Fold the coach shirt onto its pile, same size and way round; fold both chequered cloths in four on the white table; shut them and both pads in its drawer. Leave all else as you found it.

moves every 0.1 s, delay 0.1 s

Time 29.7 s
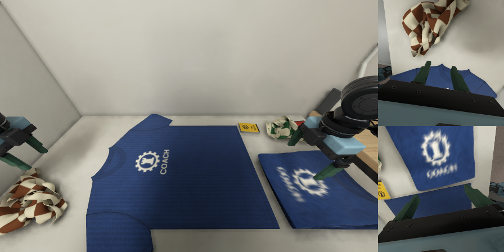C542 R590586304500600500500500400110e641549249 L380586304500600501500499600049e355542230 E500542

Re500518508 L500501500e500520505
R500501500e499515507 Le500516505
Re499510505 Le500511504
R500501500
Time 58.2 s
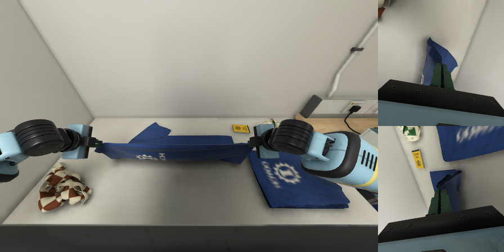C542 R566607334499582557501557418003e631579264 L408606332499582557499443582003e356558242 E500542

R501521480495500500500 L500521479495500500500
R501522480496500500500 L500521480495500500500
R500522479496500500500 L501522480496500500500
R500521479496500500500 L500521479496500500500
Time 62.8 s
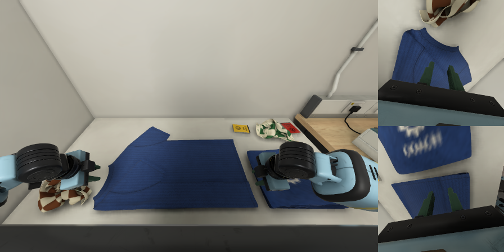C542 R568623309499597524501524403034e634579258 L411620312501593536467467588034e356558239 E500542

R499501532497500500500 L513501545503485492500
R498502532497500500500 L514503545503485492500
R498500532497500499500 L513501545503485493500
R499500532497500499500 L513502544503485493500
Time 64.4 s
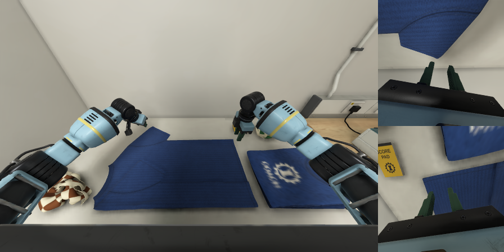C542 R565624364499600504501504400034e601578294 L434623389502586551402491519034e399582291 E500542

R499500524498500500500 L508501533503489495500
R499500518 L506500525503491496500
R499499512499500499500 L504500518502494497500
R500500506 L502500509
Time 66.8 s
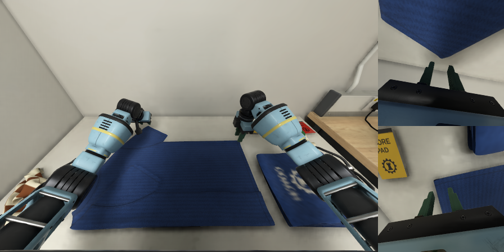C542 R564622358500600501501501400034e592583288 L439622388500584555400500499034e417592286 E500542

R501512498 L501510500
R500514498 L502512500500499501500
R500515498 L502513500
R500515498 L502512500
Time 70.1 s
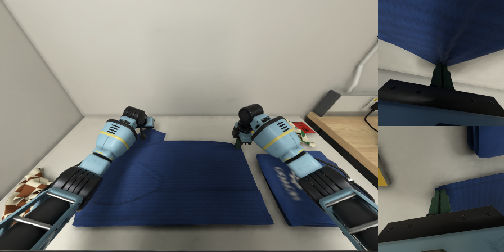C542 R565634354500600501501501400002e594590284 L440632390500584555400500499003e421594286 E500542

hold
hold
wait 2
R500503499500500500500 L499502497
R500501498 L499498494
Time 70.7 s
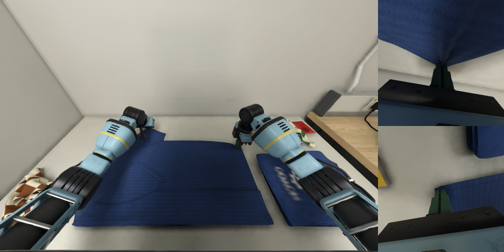C542 R565634353499600501501501400002e595590283 L440632390499584555400500499003e420594285 E500542

R500499496501501500500 L500492490498500500500
R500496495502501500500 L501485487498500499500
R501493494503500500500 L500479483498500498500
R500491494503500500500 L500477481498500498500
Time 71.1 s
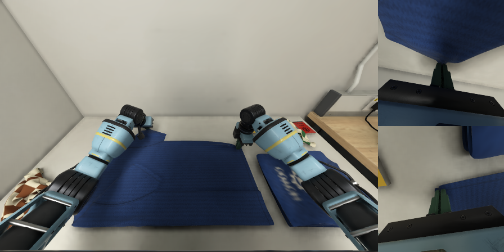C542 R565632351500600504500504400002e597591281 L440626384501585553400501499003e417596283 E500542

R500492493503500500500 L500478479497500498500
R500493493503500500500 L501478479497500498500
R500494493504500500500 L501478478498500498500
R500493493504500500500 L500478478498500498500
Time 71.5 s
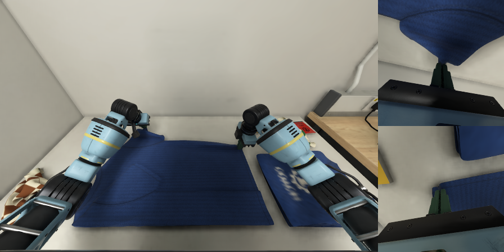C542 R565629348500600509500509400002e601592278 L440616375503586550400504499002e412597280 E500542

R500494493504500500500 L500479477497500498500
R500494494504500500500 L501478478497500498500
R500495494504500500500 L501479477497500498500
R501494493504500500500 L501479477497500498500
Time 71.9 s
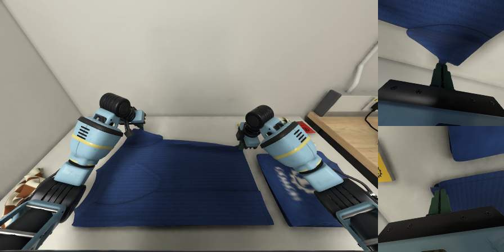C542 R565626346500599514500514401002e603593276 L441607366505588548400507499002e410597279 E500542

R500495492504500500500 L501480476497500497500
R500494492504500500500 L501480475497500497500e491498497
R500494493504500500500 L500481475497500498500e484493497
R500495493504500500500 L500482475497500498500e478487498
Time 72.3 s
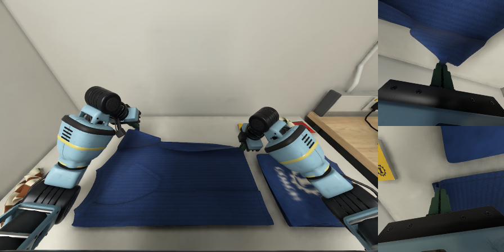C542 R565623343500598521500521402002e607594272 L441597354509589544401510499002e405596278 E500542

R500496492505500500500 L500483474497500497500e475485496
R500496491505500500500 L501485472497501497500e474485494
R500497491505500500500 L501489471497501497500e473485492
R500498491505500500500 L501495470497500497500e472486490
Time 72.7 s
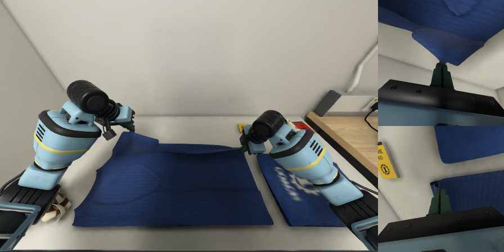C542 R565622339500596527500527404002e610595269 L441592344512590541401513499002e397592276 E500542

R500500492505500500500 L501502471497500497500e472488486
R500503492505500500500 L501508470496501497500e472489482
R501504492505500500500 L500513471496501496500e472489479
R500505491505500501500 L500517471497501496500e475494477
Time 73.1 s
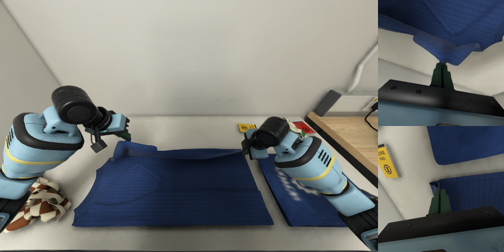C542 R565622335500594535501535406002e614597263 L441594330516592537402518499002e382585268 E500542

R500505492505500501500 L501518473497501497500e483501478
R500504492505500500500 L501518473497501497500
R500504493505500500500 L500519474497500497500
R500507492504500500500 L500521474497500498500
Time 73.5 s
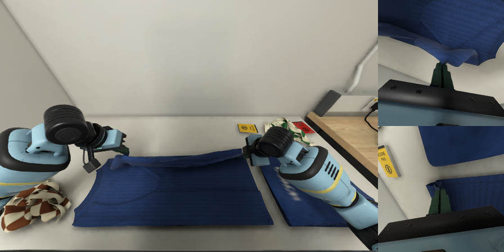C542 R565624332500591542500542409002e617598258 L441602318520592533402522499002e375586258 E500542

R500506493504500500500 L500520476498501498500
R500506493504500500500 L500521476498501498500
R500506493505500500500 L500522476497501498500
R500506493505500500500 L501522476497501497500
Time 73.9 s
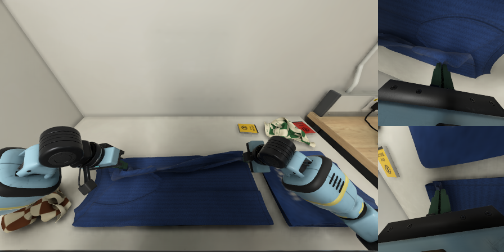C542 R565626329500588547500547412002e619599254 L441610309523593530403524499002e372587251 E500542

R500506493504500500500 L501522477
R500506493504500500500 L500522477498500498500
R500506493504500500500 L500523477497501498500
R500506494504500500500 L500523478498501498500
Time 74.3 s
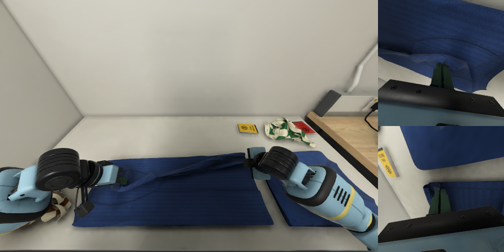C542 R565629326500585552501552415002e621600249 L441619299526593527404527498002e368587240 E500542

R500505495503500500500 L500520480498501498500
R500505495503500500500 L500517483
R500504496 L500513488499500499500
R500503497502500500500 L500509491499500499500
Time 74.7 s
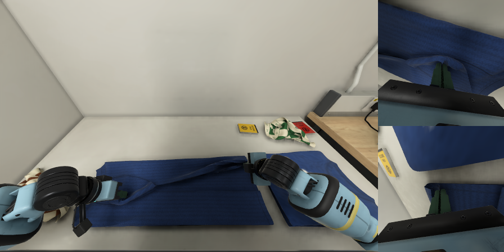C542 R565631324500583556501556417002e622601244 L442628291528593525405530499002e364585231 E500542

L500504496
L500502498
hold
hold
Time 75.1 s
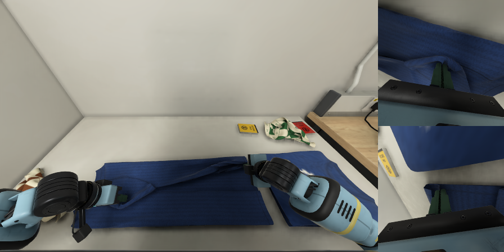C542 R565631324500582557501557418002e623601244 L441629290529593524405530499002e364585230 E500542

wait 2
L500497503
L500493506501500501500
L500488509
L500485511502500502500
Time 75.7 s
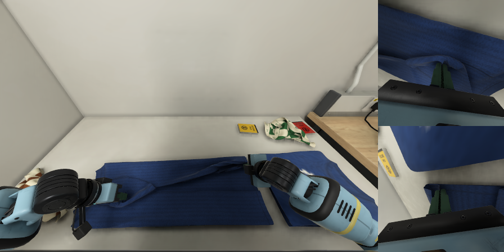C542 R565631324500582557501557418002e623601244 L442626292528593525404529499002e365586232 E500542

L499481514502499502500
L500478515502499503500
L499477518503499503500
L500478519503500503500
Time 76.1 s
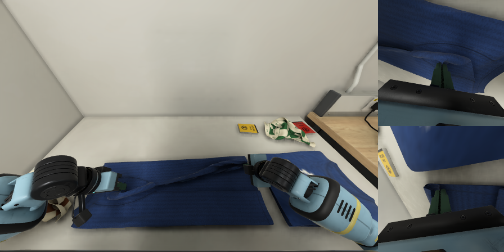C542 R565631324500582557501557418002e623601244 L441618297524593528403526499002e366587237 E500542

L500481521503500503500
L500483524504499503500
L499484525504499503500
L499483525504499504500
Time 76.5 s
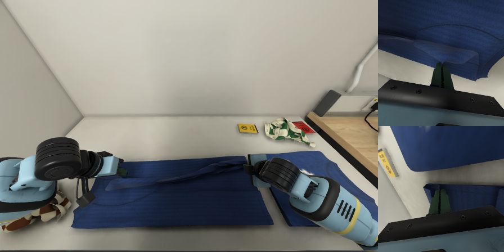C542 R565631324500582557501557418002e623601244 L441610307520592533402522499002e370588246 E500542

L500484524504499504500
L500484525504499503500
L500484525504499503500
L500484525504499503500
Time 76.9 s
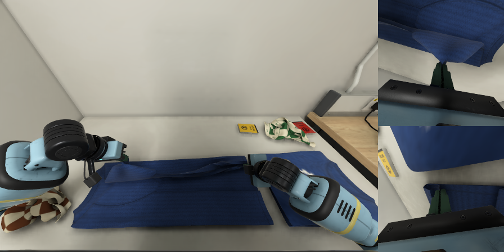C542 R565631324500582557501557418002e623601244 L441603317515591538401517499002e375588256 E500542

L500488526504499504500
L499493527504499505500
L499494528504500505500
L499494529504500505500
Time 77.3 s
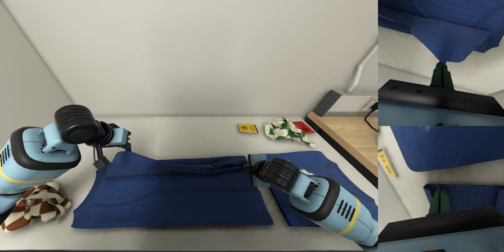C542 R565631324500582557501557418002e623601244 L441599330508590544400510499002e381586266 E500542

L499494529504500505500
L500494529504500504500
L500494529504499504500
L500496527503499504500
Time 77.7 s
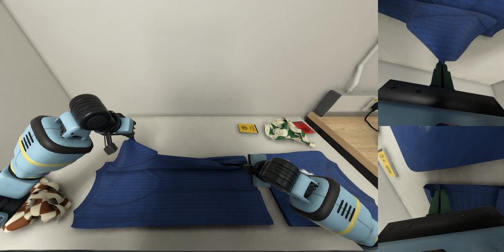C542 R565631324500582557501557418002e623601244 L441596341503588548400504499002e385585271 E500542

L500504519502500503500
L499513509
L500515492501500499500
L500512479501500497500
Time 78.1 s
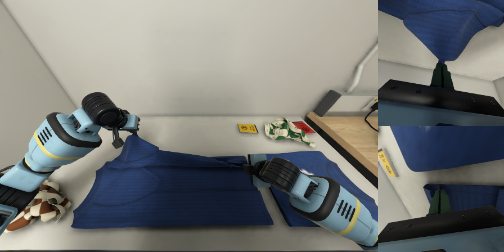C542 R565631324500582557501557418002e623601244 L441599348500587550400501499002e388584274 E500542

L500510473500500497500
L500510473499500497500e485504482
L501510474499500497500
L501511474500500497500
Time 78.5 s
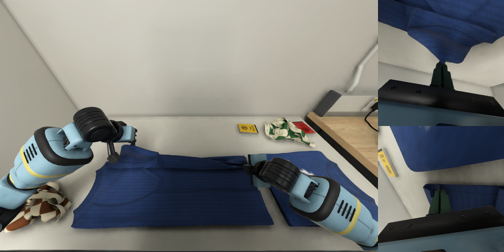C542 R565631323500582557501557418002e623601244 L441604337504586550400505499002e383587267 E500542

L500514475500500497500
L500517477500500497500
L500518478500500497500
L501518479500501497500
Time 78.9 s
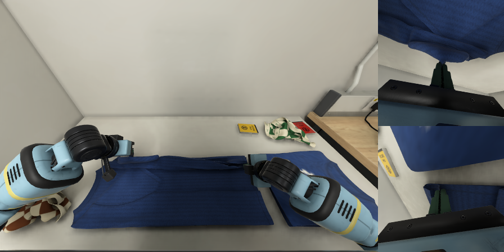C542 R565631323500582557501557418002e623601244 L441611325508586550401511499002e376590256 E500542

L501518478499501497500
L500519478499500497500
L500519479500500496500
L500520480500500496500
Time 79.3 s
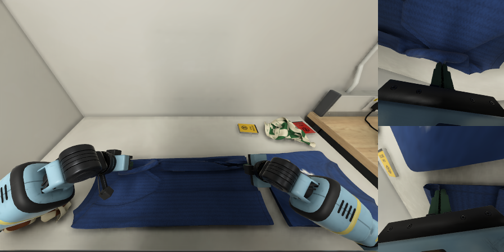C542 R565631323500582557501557418002e623601244 L441619316513586550401516499002e372591246 E500542

L500518483500500496500
L501516486500500497500
L500511489500500497500
L500508492
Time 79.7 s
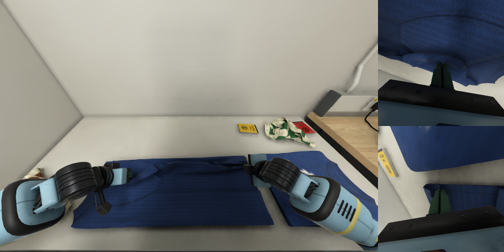C542 R565631323500582557501557418002e623601244 L441625310517585550402520499002e369591239 E500542

L500505496
hold
hold
hold
hold
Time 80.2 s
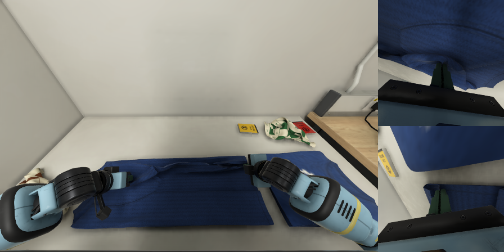C542 R565631323500582557501557418002e623601244 L441627308518585550402521499002e368590237 E500542

hold
R500499501499500500500 L500496502
R500498502 L500492505
R500496504498500500500 L500487508500500501500
R500494505497500501500 L500484510500500502500
R500493506496500500500 L499480513500500503500
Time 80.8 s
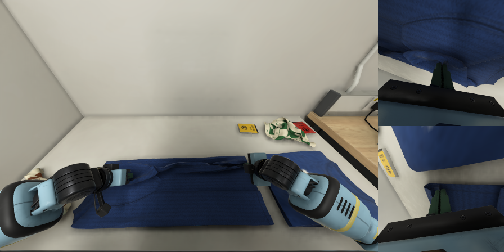C542 R565630325500583555501555417002e622600246 L441623311517585550402520499002e370590241 E500542

R500492506495499500500 L499477515500500503500
R500492507495499500500 L500475515500500503500
R500492507496500500500 L500475516500500503500
R500493507496500500500 L500478518500500503500
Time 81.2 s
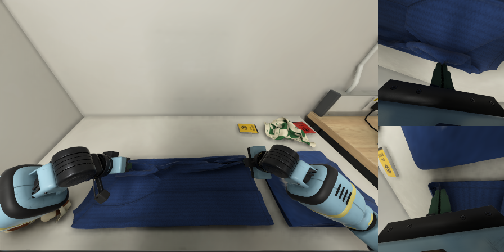C542 R565627327499587549501549413002e620599252 L441613317513586550401515499002e373590250 E500542

R501493508495500500500 L500480521501500503500e509494523
R501494509494500500500 L500483523501499504500
R500495510494500500500 L499484524501499504500
R500495510495500500500 L500485525501500505500
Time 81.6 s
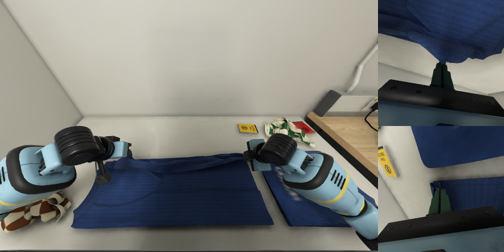C542 R565624330499590543501543410002e618598256 L441606325509586551401511499002e376588258 E500542

R500494510495500500500 L500485525502500505500
R500494510494500500500 L500485525502500505500
R500495510494500499500 L499485525501500504500
R499497509495500499500 L499489526501500503500
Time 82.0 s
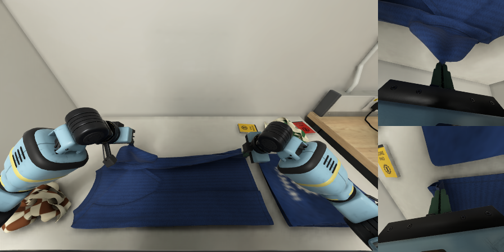C542 R565622335499593536501536407002e615597263 L441599336503585552400504499002e382586267 E500542

R499498509495500500500 L499495526501500503500
R500500509495500500500 L500502526
R500502508496500500500 L500507527502500501500
R500504508496500500500 L500510527
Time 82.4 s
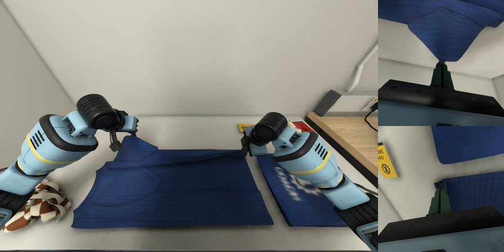C542 R565621339500596528501528404002e610595269 L441597348500585553400500499002e388584274 E500542

R500503508496500500500 L499510527
R500503509496500500500 L499510527
R500504509496500500500 L499511526501499500500
R500504508497500500500 L500514525
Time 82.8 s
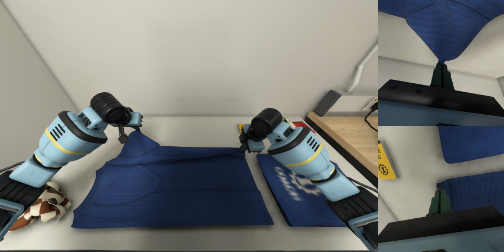C542 R565623342499597522501522403002e608594272 L441601359500584554400500499002e391584277 E500542

R500505507497500500500 L500517523501500500500
R500505508497500500500 L499518522
R499505508497500500500 L500518521e509500506
R500505507497500500500 L500516520
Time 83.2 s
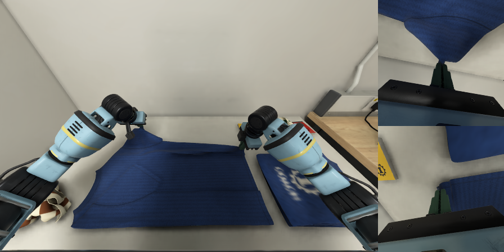C542 R565625346499599517501517401002e604593275 L441609370500584554400500499002e397585281 E500542

R500504505 L500513516
R500502504499500500500 L499510512
R500502503499500499500 L499507508
L500504504
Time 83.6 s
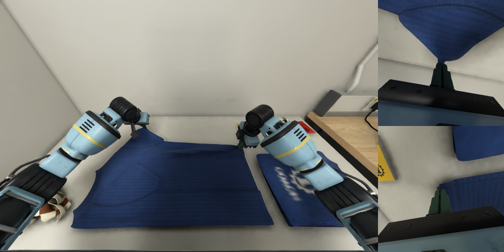C542 R565626348499599515501515401002e603592277 L440614376500584555400500499002e400586282 E500542

hold
L500500500
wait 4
R500499499 L500497497
R500498497 L500494493
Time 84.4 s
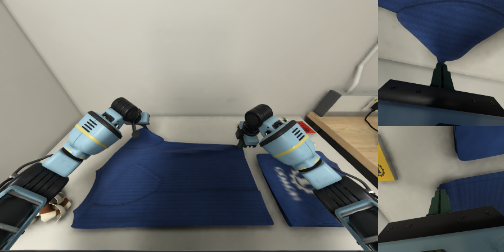C542 R565627348500599514501514401002e603592277 L441615377500584555400500499002e400586282 E500542

R500497496502500501500 L500491488
R500497495503500501500 L500489484
R500495493503500500500 L500486481
R500494492503500500500 L500484479499500500500
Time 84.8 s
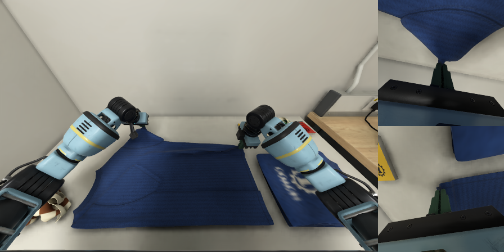C542 R565626347499599517501517401002e604593276 L441611372500584555400500499002e398586281 E500542

R501495492503500500500 L500483477
R501495492503500500500 L500483476
R500495492504500500500 L500486475
R500497492505500500500 L500489474
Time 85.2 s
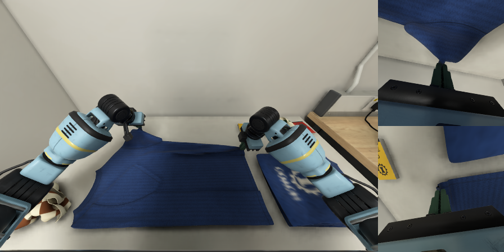C542 R565623343500597522501522403002e608594272 L440603361500584554400500499002e391585277 E500542

R500498492505500500500 L501491473
R500497492505500500500 L501491473e488497492
R500497492506500500500 L500491473
R500498492506500501500 L500492473
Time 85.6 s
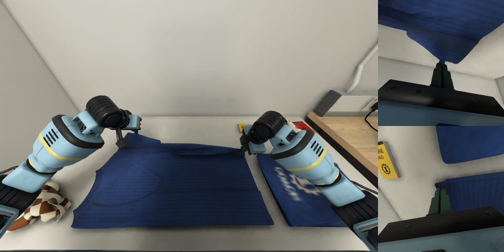C542 R565621340500595530501530405002e612595267 L441599350500584554400500499002e386584273 E500542

R500500490506500501500 L501499472499500499500
R500502489506500500500 L501506473499500497500
R500503488506500500500 L500509473499500496500
R500503489507500500500 L500510473498500496500
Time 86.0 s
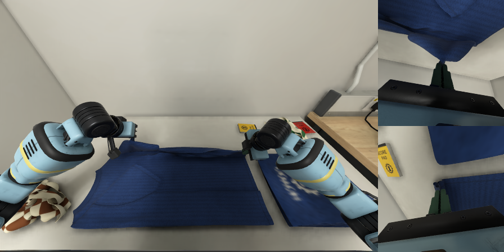C542 R565621336499593538501538407002e615596263 L441599339501584554400502499002e383586268 E500542

R500503490506500500500 L501512473498501497500
R500504491506500500500 L501514475499501497500
R500505492505500500500 L500517476499500496500
R500506491505500501500 L500518477498500496500
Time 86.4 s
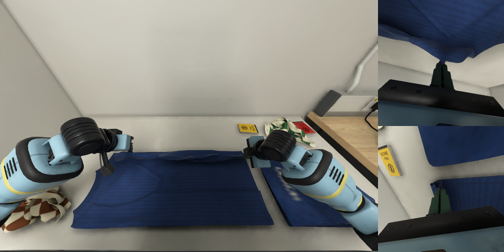C542 R565623331499588547501547412002e619598255 L441605326507585552400508499002e376589257 E500542

R500506492505500501500 L500518477498500496500
R501506493505500500500 L500519478498500496500
R500506493504500500500 L500520479498500496500
R500506492504500500500 L500520479498501496500
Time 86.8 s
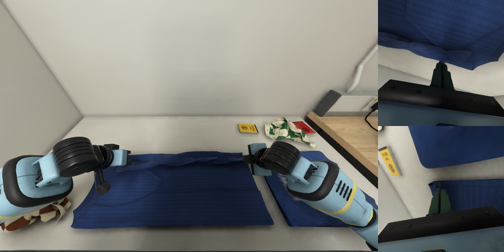C542 R565626328499585553501553415002e622599249 L441613317512586550401514499002e372590248 E500542

R500506492505500500500 L500521479498501496500e488495477
R500507492505500500500 L501521480499501496500e489494478
R500507493504500500500 L501519483499500496500
R500506494503500500500 L500517486498500496500
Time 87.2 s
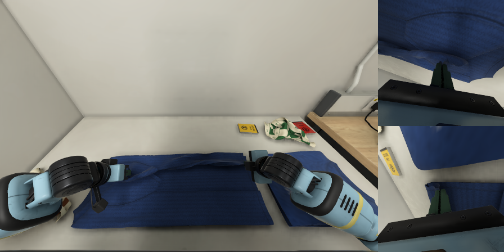C542 R565628325499582558501558418002e623599245 L441621309517586548402519499002e368588241 E500542

R500504496503500500500 L500512490499500497500
R500503497 L500509493499500498500
L500505496
hold
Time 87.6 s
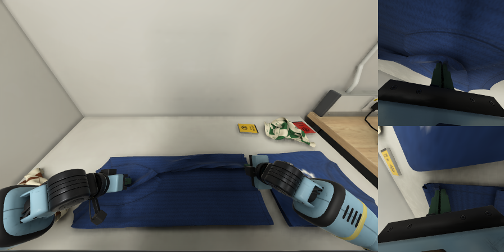C542 R565630323499579561501561421002e624600242 L441626305521586547403524499002e366587235 E500542

hold
hold
R500500498
R500500496501501500500
R501501494
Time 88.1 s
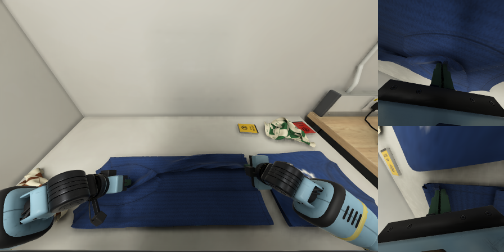C542 R565630323499579561501561421002e624600242 L441627304521586547403524499002e366587235 E500542

R501501492
R501500491
R502500491
R501500493
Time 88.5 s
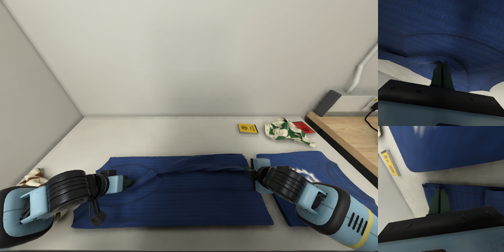C542 R566630319500579561500561421002e626599239 L441627304521586547403524499002e366587235 E500542

R501500495501500500500
hold
R500500499
hold
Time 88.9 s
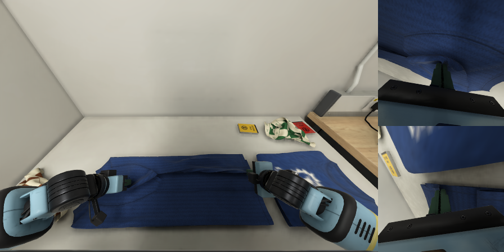C542 R566630317500578562500562422002e627599237 L441627304521586547403524499002e366587235 E500542

hold
hold
R500500500500500500510 L500500499500500500510
R500500500500500500504 L500500499500500500504
R500500500500500500497 L500500500
